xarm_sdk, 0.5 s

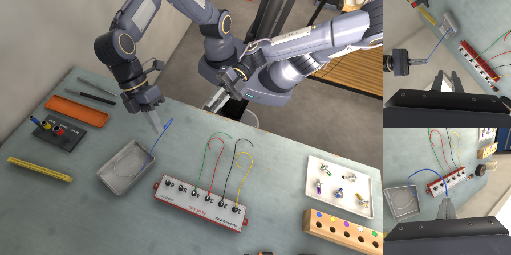R 642 -133 1123, 24 56 -80, 5 81 58, 0. L 475 -36 1088, 91 -24 -33, -7 70 -71, 20. Camera 861 47 1623, -46 -17 -87, -44 89 6
right.set_servo_cartesian([641.9, -133.5, 1122.5, 143.8, 9.7, 169.5])
right.set_gripper_position(0)
left.set_servo_cartesian([475.5, -36.0, 1087.9, -114.9, 38.5, -121.0])
left.set_gripper_position(152)

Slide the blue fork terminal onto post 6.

right.set_servo_cartesian([602.2, -99.6, 1098.9, 137.5, 9.8, 173.0])
right.set_gripper_position(5)
left.set_servo_cartesian([482.8, -37.8, 1085.0, -114.9, 38.5, -121.0])
